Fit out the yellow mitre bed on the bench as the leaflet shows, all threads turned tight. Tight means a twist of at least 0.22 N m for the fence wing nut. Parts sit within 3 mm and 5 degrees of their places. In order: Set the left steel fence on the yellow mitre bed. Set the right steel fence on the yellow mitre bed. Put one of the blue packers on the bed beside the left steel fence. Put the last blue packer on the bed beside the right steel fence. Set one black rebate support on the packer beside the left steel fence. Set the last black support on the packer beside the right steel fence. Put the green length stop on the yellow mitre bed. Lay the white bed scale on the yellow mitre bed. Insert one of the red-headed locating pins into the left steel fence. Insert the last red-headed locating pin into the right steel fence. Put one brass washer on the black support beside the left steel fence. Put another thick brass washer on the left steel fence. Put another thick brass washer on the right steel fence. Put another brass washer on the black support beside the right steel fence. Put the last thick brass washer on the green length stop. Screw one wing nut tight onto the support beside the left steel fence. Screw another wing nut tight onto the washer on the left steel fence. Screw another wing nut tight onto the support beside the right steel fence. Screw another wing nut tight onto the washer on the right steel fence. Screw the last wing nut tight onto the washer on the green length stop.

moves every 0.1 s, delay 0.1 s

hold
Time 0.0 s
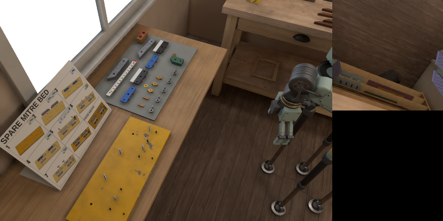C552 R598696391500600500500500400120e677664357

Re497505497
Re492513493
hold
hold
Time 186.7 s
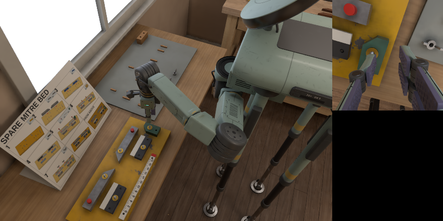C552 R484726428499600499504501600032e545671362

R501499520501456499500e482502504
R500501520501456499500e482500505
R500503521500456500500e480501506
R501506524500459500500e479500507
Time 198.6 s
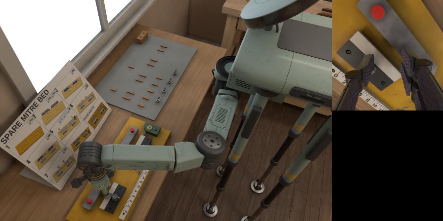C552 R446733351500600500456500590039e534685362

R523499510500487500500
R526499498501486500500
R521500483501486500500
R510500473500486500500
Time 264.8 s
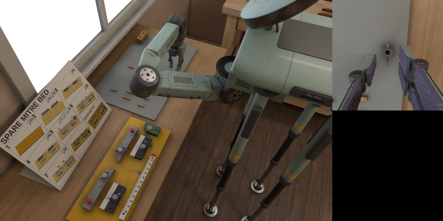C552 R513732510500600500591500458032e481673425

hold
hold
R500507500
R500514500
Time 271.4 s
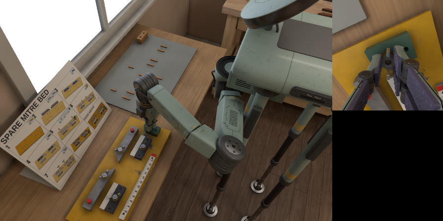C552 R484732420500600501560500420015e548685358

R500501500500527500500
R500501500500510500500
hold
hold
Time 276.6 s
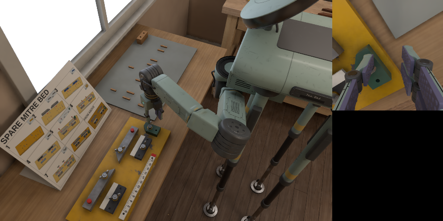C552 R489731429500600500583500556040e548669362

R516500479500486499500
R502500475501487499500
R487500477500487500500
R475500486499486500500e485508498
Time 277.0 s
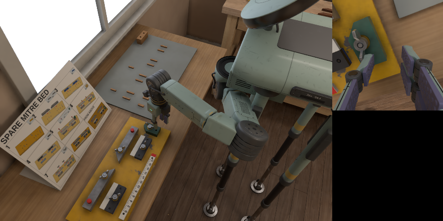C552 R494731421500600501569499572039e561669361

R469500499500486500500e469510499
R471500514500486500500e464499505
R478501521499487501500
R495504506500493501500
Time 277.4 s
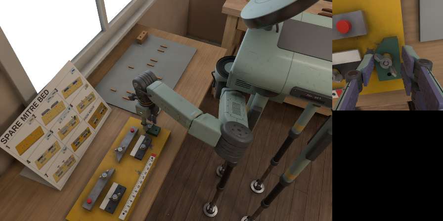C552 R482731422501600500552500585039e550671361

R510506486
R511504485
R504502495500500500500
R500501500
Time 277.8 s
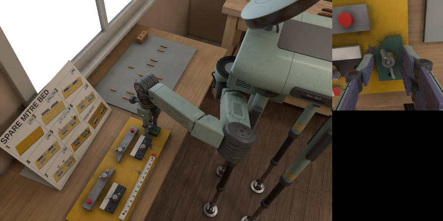C552 R484733419500600501549500587039e552671361

hold
hold
hold
R500500500500501500469
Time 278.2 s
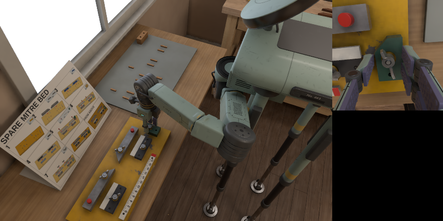C552 R484733419500600500549500587039e552671361

R500500500500503500500
R500500500500507500500
R500500500500513500500
R500500500500524500500
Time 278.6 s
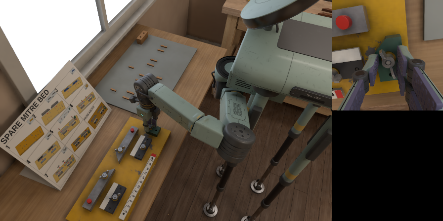C552 R484733419500600500556499583022e552672360

R499500500500535500500
R499500500500543500500
R499500500500547500500
R499500501500549500500
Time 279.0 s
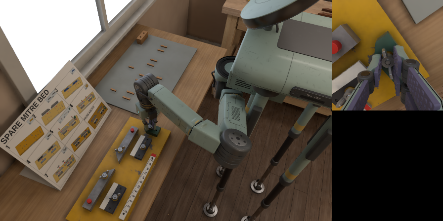C552 R484733419500600500591500541016e550678359

R499500501500549500500
R500500501500541500500
R500500501500532500500
R500500501500522500500
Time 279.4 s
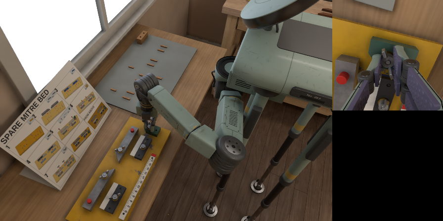C552 R484733420500600500597500478015e548685358

R500500501500516500500
R500500500500510500500
hold
R499500500
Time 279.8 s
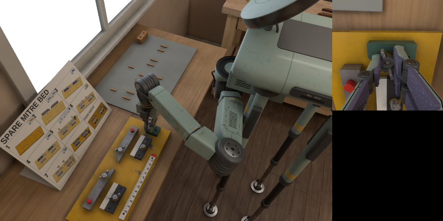C552 R484733420499600500592501460016e548688357

hold
R499500500500501499516
hold
hold
R501500500500501500500
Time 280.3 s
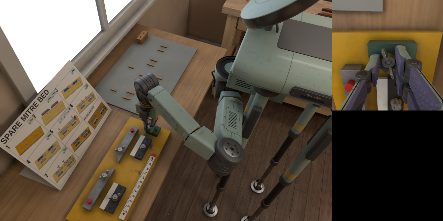C552 R483733420500600500591500460024e547688357

hold
R500500500
hold
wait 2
R500490500e504483502
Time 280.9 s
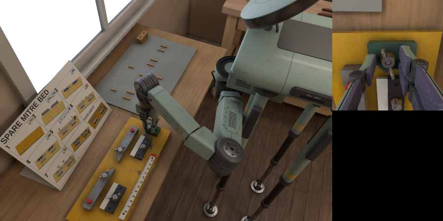C552 R484733420500600500591500459032e547688357

R500479501e505469505
R499467506e500468507
R497461513
R495466527
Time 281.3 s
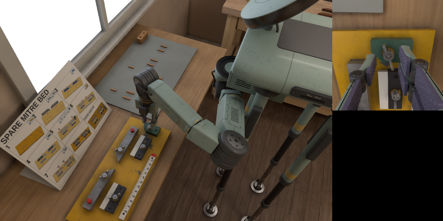C552 R483725421500600500591500459032e548678359

R493476541
R492485549e459484519
R492490552e456487522
R492493551e459485526
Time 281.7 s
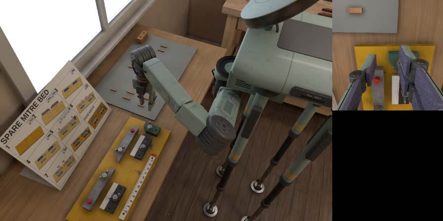C552 R481713437500600499591500459032e535668366

R491493551e458489528
R492493549e461492528
R493494543e468491528
R495495533e473499522
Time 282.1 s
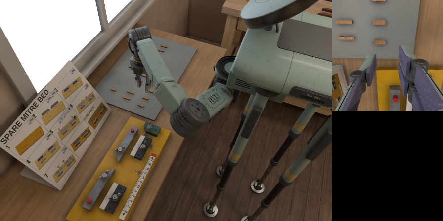C552 R477710459500600499591500459032e516663379

R497497521e478510514
R498499510e487510506
hold
hold
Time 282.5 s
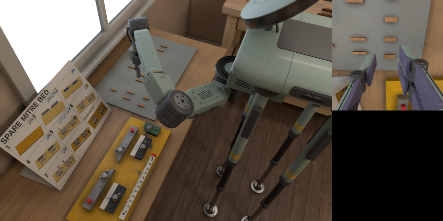C552 R476708469500600500591500459032e507664386

R500500500
hold
hold
hold
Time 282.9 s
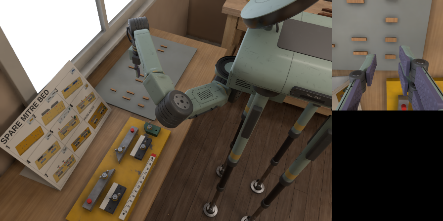C552 R476708469500600500591500459032e507664386

hold
hold
hold
hold
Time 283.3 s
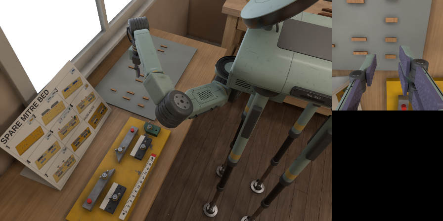C552 R476708469500600500591500459032e507664386

done
